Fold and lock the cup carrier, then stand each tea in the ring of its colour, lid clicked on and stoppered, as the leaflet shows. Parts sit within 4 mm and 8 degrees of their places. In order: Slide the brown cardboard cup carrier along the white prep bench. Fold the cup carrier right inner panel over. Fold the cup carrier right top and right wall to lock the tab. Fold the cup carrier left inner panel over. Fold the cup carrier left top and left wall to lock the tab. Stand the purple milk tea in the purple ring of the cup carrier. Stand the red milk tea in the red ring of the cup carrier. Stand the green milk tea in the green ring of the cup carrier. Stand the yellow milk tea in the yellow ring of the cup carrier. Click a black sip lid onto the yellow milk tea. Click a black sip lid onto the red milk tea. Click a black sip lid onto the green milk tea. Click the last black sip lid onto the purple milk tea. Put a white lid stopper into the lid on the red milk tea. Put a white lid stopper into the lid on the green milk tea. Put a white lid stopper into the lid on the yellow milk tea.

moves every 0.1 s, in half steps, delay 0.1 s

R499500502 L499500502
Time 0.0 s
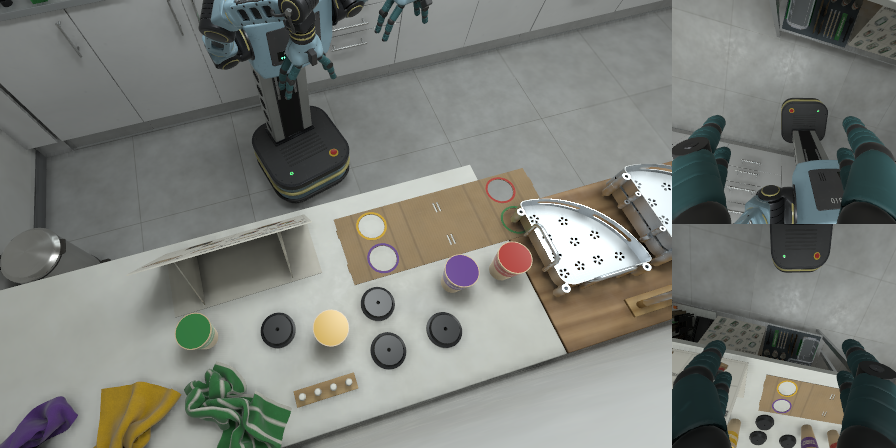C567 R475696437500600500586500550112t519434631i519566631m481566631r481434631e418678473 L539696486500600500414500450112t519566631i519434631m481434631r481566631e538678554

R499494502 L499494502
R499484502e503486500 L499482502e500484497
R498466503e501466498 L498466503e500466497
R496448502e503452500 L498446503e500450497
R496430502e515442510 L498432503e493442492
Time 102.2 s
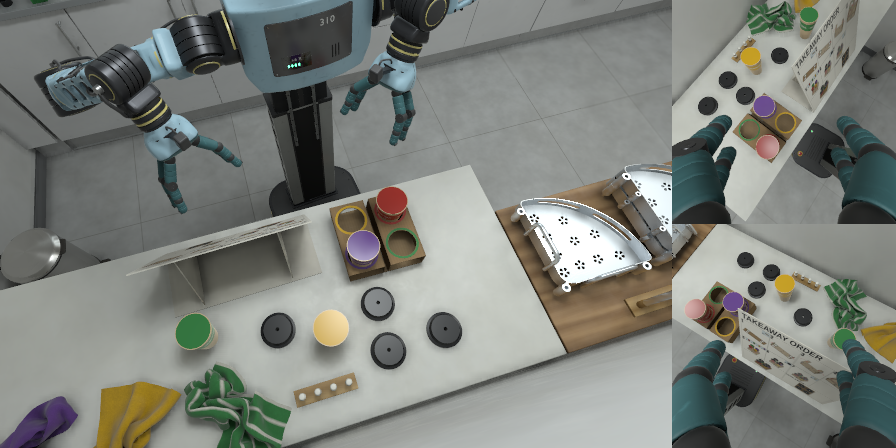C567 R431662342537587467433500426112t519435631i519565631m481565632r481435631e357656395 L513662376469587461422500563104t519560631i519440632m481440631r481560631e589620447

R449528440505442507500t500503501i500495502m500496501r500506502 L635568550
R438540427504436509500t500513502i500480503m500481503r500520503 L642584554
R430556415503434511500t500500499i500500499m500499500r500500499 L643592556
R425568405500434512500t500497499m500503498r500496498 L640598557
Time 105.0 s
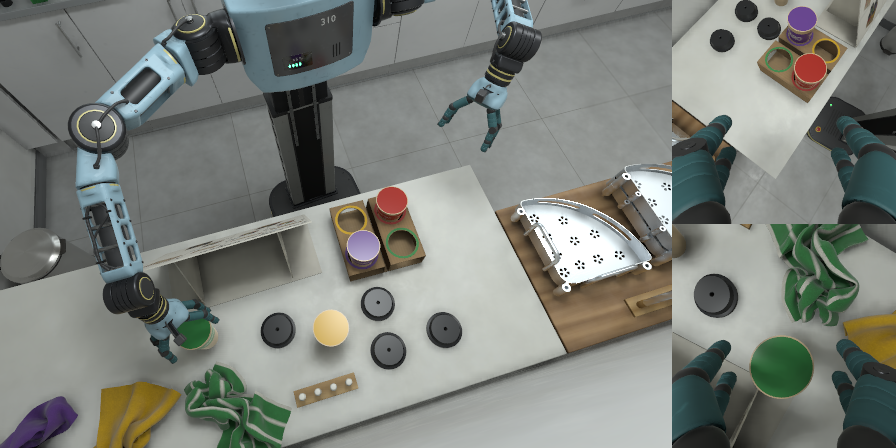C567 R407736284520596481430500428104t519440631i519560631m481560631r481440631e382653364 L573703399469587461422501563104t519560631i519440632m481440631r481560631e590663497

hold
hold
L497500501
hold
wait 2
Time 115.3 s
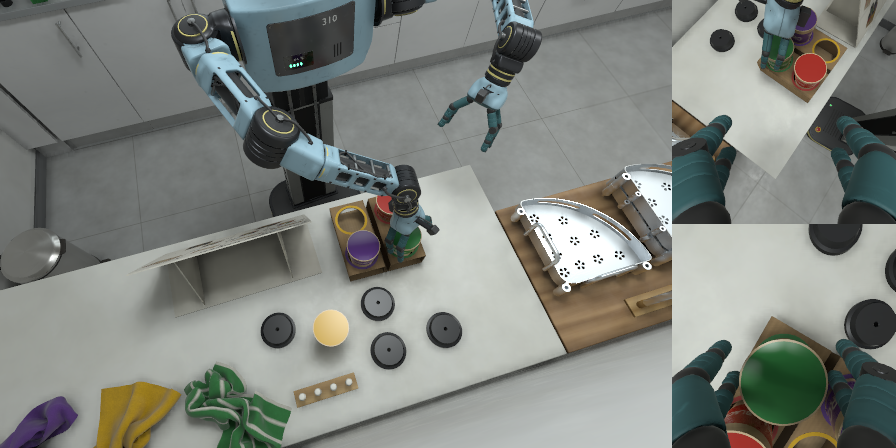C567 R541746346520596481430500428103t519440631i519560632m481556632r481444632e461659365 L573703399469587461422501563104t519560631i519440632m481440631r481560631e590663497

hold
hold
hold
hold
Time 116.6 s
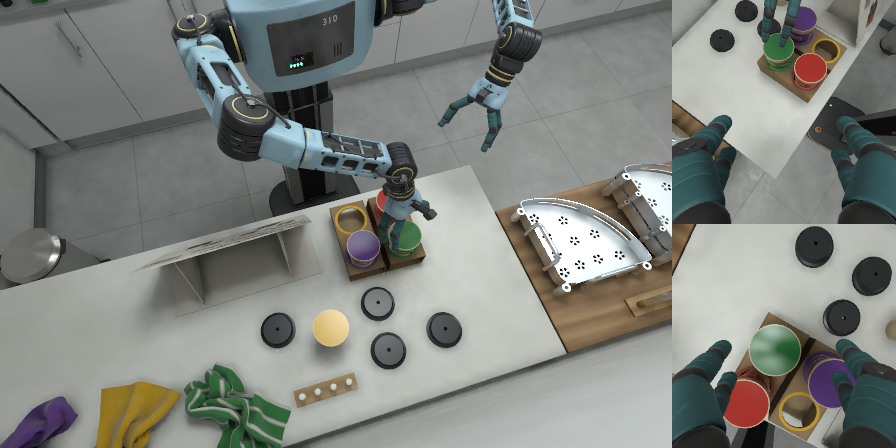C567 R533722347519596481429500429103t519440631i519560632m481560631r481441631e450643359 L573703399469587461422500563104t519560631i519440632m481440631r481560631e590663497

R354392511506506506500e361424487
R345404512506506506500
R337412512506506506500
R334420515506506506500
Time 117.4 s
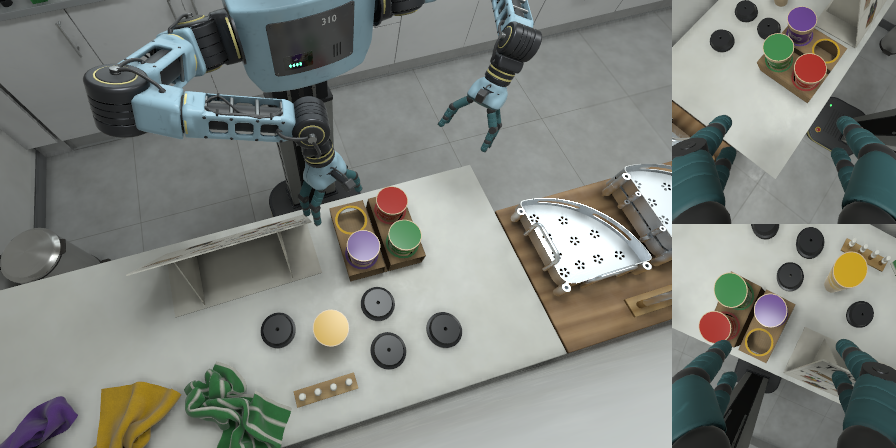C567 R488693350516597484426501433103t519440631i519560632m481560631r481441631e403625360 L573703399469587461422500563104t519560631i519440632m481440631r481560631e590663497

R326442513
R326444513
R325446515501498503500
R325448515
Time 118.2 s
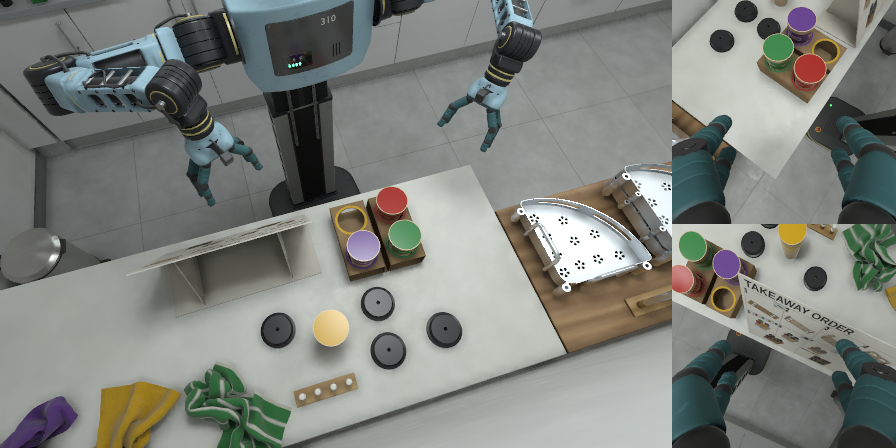C567 R435675353517597483427501432103t519440631i519560632m481560631r481440631e360649390 L573703399469587461422500563104t519560631i519440632m481440631r481560631e590663497

R335464513497492498500e481588588
R361478512497492498500e488560578
R391488510498494499500e490534568
R429496508e495518543
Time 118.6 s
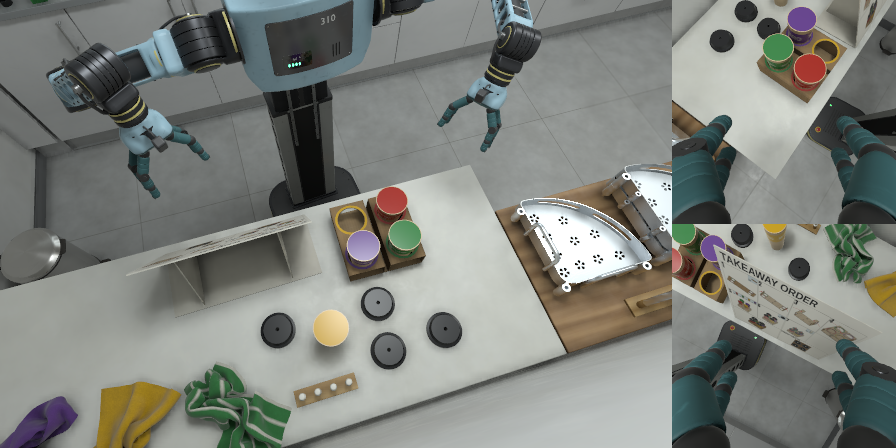C567 R410669354520596481429501429103t519440631i519560632m481560631r481440631e355664404 L573703399469587461422500563104t519560631i519440632m481440631r481560631e590663497

hold
hold
L500500500
hold
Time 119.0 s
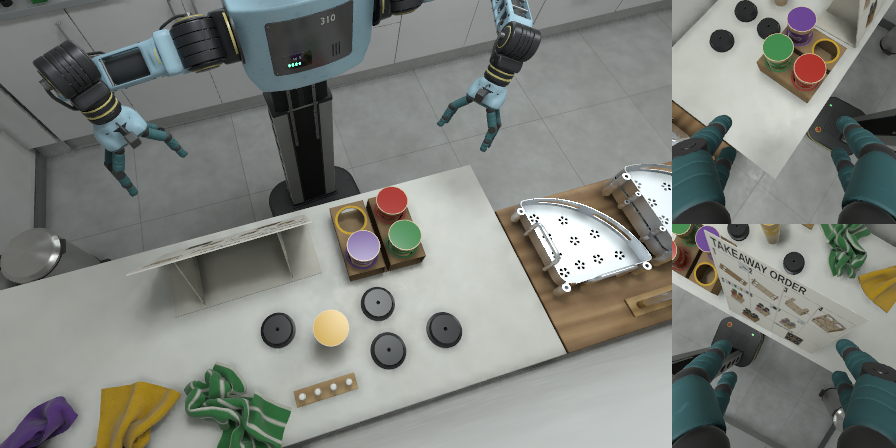C567 R401669355521596481430501428103t519440631i519560632m481560631r481440631e354667410 L573703399469587461422501563104t519560631i519440632m481440631r481560631e590663497

hold
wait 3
R502500501
hold
hold
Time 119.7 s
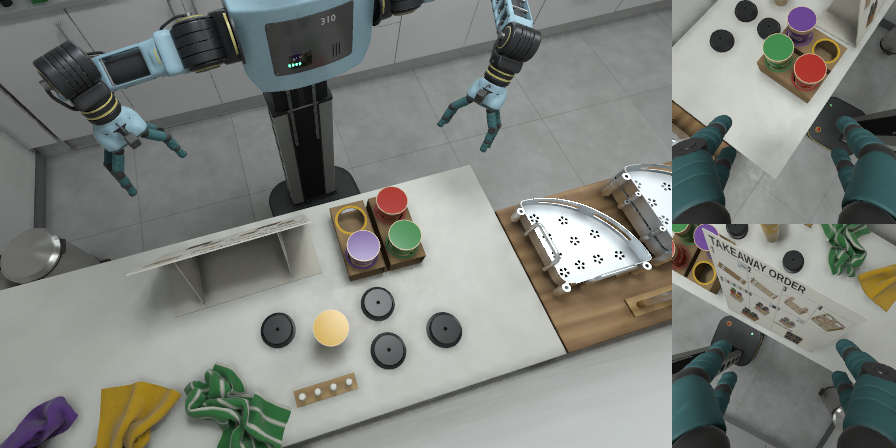C567 R401669355520596481430501428103t519440631i519560632m481560631r481440631e354667410 L573703399469587461422501563104t519560631i519440632m481440631r481560631e590663497

hold
R499500502
R499506502 L499504502
R499516502e500516500 L499516502e500518500
R499530502e500532500 L499530502e500534500
R499544502e500546500 L501546503e500550500
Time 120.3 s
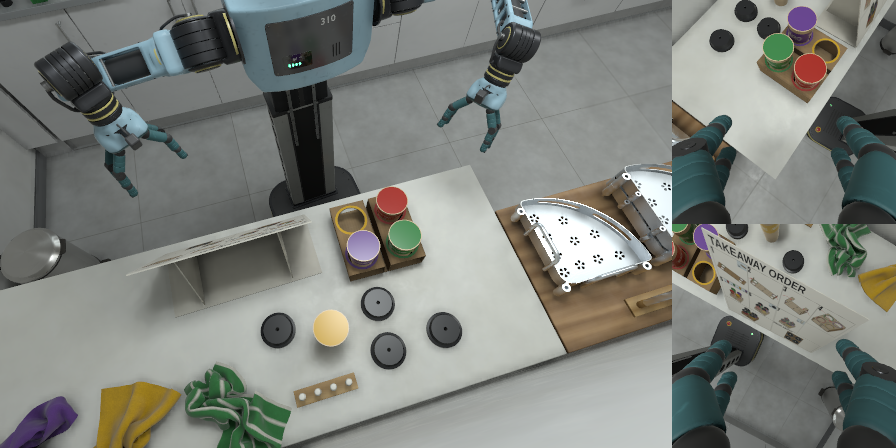C567 R401670355520596481430501428103t519440631i519560632m481560631r481440631e354667410 L573703399469587461422501563104t519560631i519440632m481440631r481560631e590663497

R499558502e501556503 L501558503e500556500
R499568502e501564507 L501568503e499558502
R501566503e501562507 L499566502e500558500
R501558503e501558503 L499558502e500554500
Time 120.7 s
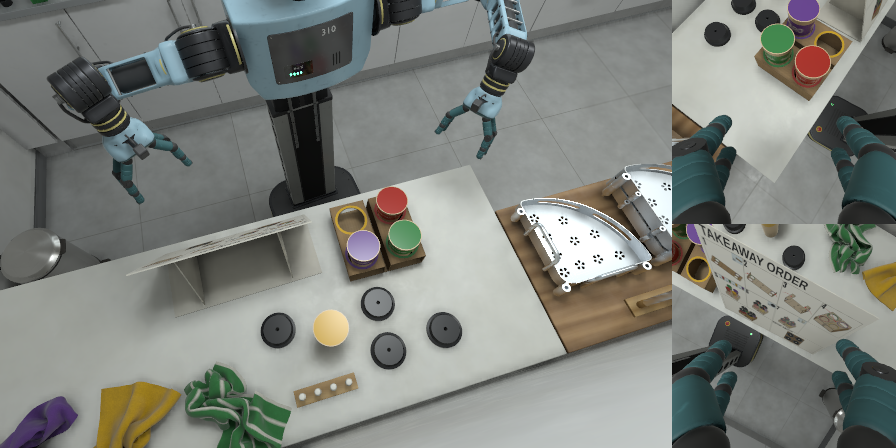C567 R401678355520596481430501428103t519440631i519560632m481560631r481440631e354675410 L573712399469587461422500563104t519560631i519440632m481440631r481560631e590671497

R501552503e500552500 L499552502e500552500
R499554502e500554500 L499552502e500552500
R499554502e500554500 L499554502e500554500
R499556502e499556502 L499556502e500554500
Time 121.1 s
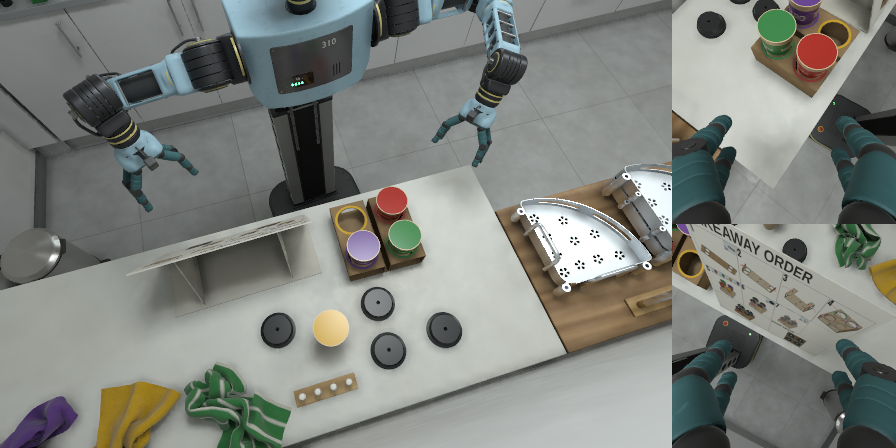C567 R401687355520596481430501428103t519440631i519560632m481560631r481440631e354683411 L573721399469587461422501563104t519560631i519440632m481440631r481560631e590679497

R499554502e500556500 L499554502e501556498
R499556502e500556500 L499556502e500558500
R499556502e500558500 L500556500e501558498
R499554502e501556498 L502554501e500558500
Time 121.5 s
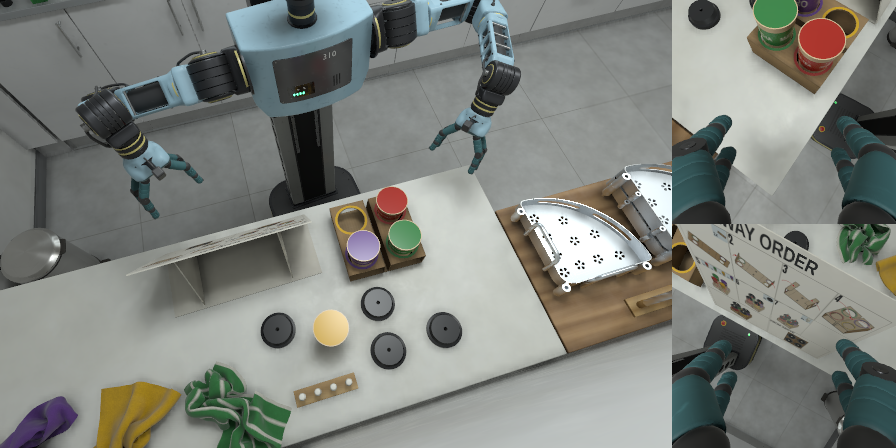C567 R401695355520596481430501428103t519440631i519560632m481560631r481440631e354692411 L572729399469587461422501563104t519560631i519440632m481440631r481560631e590688497

R499554502e500554500 L502554501e500554500
R499552502e500554500 L501552503e500554500
R501554503e500554500 L499554502e500554500
R501552503e501554498 L499552502e500554500
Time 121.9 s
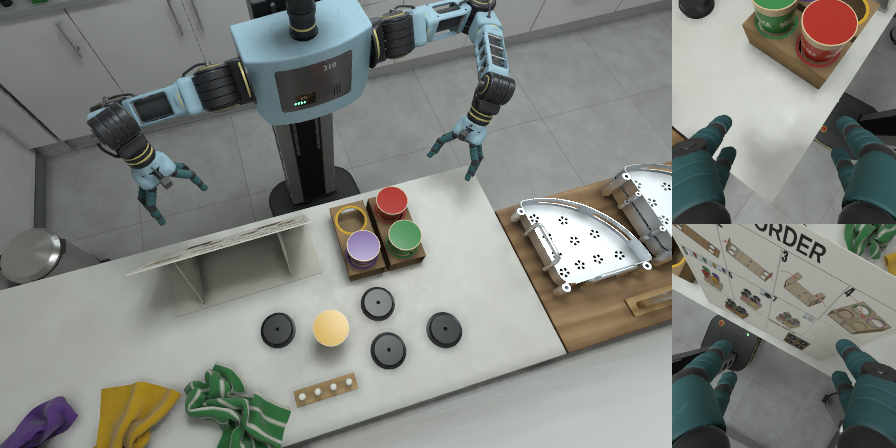C567 R401704355520596481430501428103t519440631i519560632m481560631r481440631e354701411 L573738399469587461422501563104t519560631i519440632m481440631r481560631e590696497

R501552503e500552500 L499552502e500552500
R499550502e500552500 L499550502e500552500
R499544502e500548496 L499544502e500552500
R499534502e500542491 L499534502e501548498
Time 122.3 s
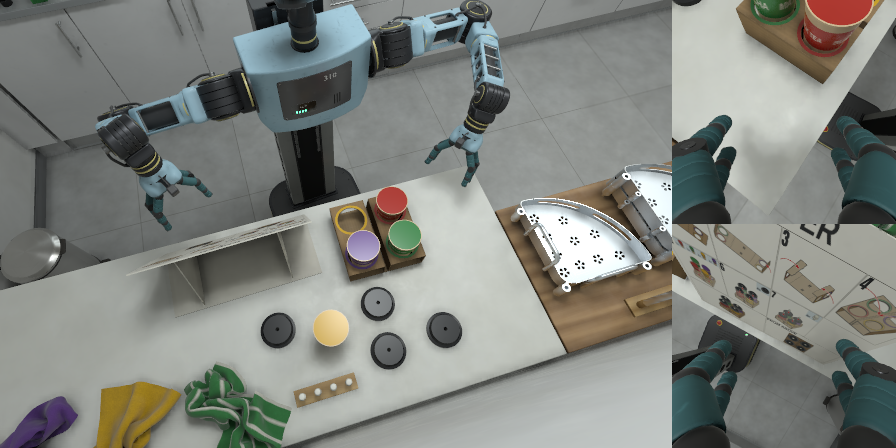C567 R401712355520596481430501428103t519440631i519560632m481560631r481440631e354709411 L573746399469587461422501563104t519560631i519440632m481440631r481560631e590704497

hold
hold
hold
hold
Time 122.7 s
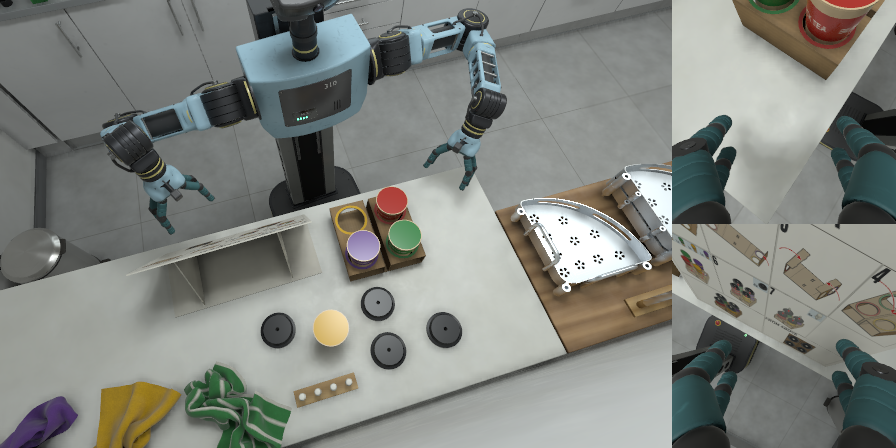C567 R401716355520596481430500428103t519440631i519560632m481560631r481440631e354714410 L573750399469587461422501563104t519560631i519440632m481440631r481560631e590710497

hold
L494482494499500502500
L485462482498498503500
L464440453494498506500
L440430423492498507500
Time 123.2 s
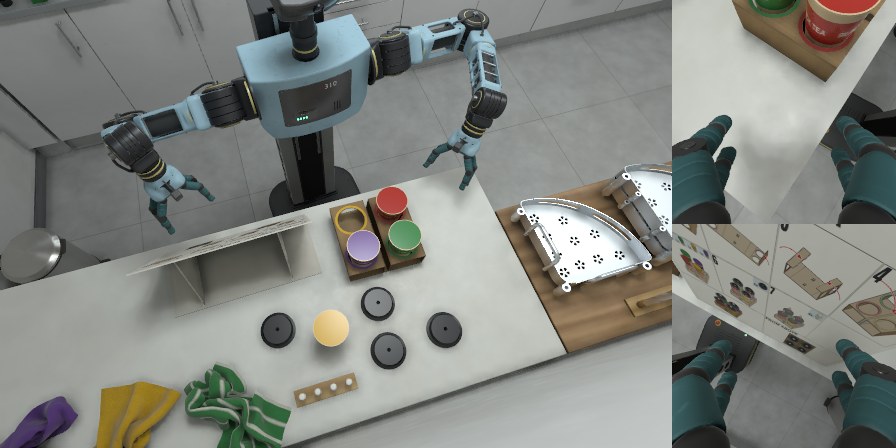C567 R401716355520596481430501428103t519440631i519560632m481560631r481440631e354714410 L572748398469586461422500563104t519560631i519440632m481440631r481560631e591710496

L419432395491498509500
L406442377489498508500
L398452367488496509500
L393460363488496509500
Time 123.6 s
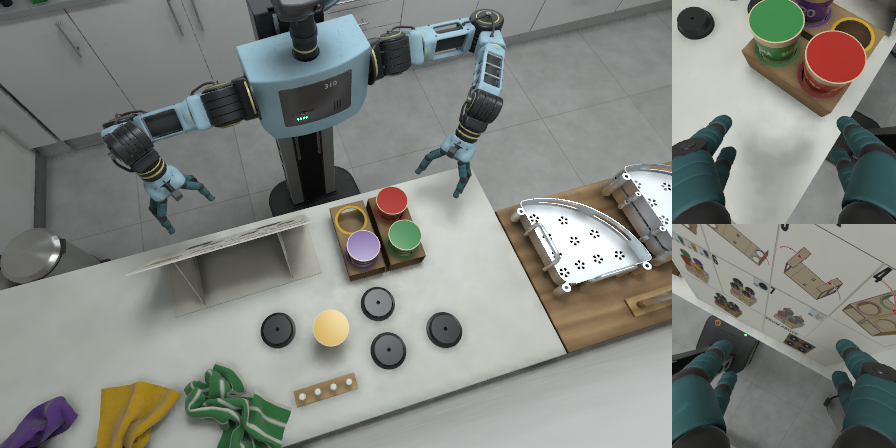C567 R401716355520596481430500428103t519440631i519560632m481560631r481440631e354714410 L562738385466584457421500562104t519560631i519440632m481440631r481560631e597700482

L389466363487496511500e496410347
L389472363487498511500
L390476361486498508500
L391478359486496508500
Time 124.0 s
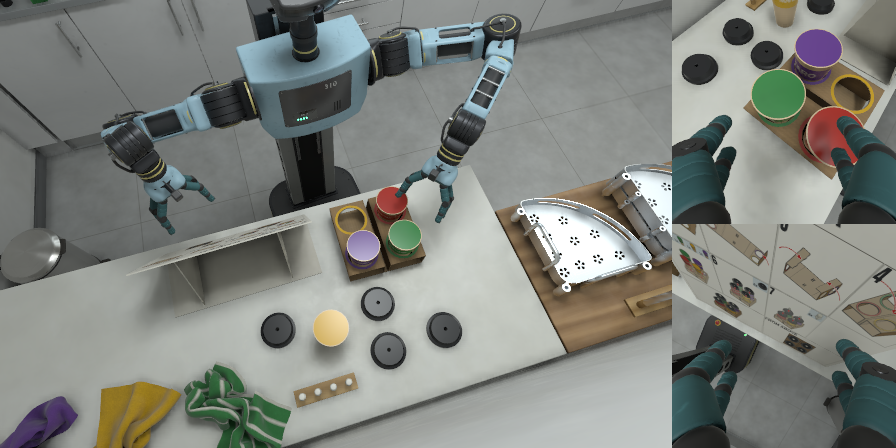C567 R401716355520596481430500428103t519440631i519560632m481560631r481440631e354714410 L546732363463580453420499560104t519560631i519440632m481440631r481560631e598686459

L389482358486496508500
L388484360486496508500
L388486360486496508500e416482359
L391490359486496508500e408494369
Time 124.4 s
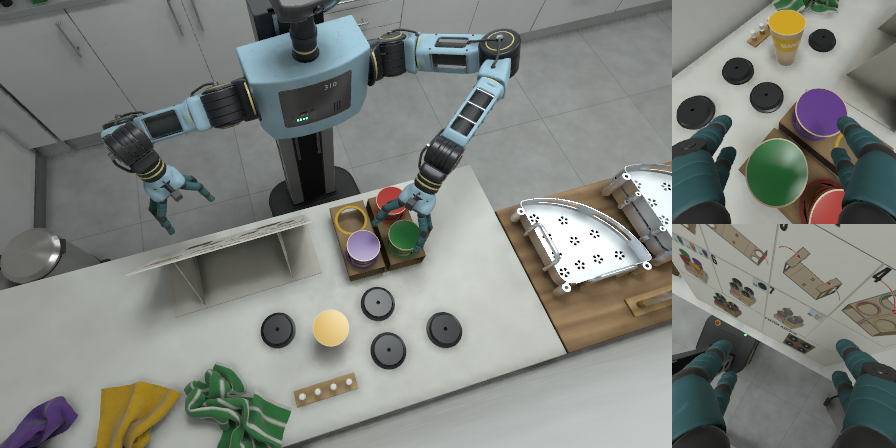C567 R401716355520596481430500428103t519440631i519560632m481560631r481440631e354714410 L529729341461576448419499559104t519560631i519440632m481440631r481560631e590679435

L391492359485496510500e398506375
L391496359485496510500e390520381
L391498359483496509500
L391502359484496507500
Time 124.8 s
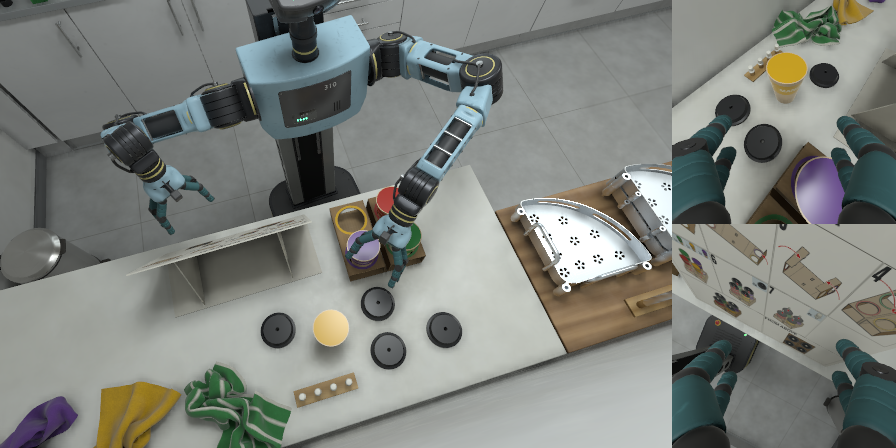C567 R401716355520596481430500428103t519440631i519560632m481560631r481440631e354714410 L512728319459572444419499558104t519560631i519440632m481440631r481560631e575679415

L393508363484496507500
L398516370484496507500
L419526395486496508500
L442532424486496508500
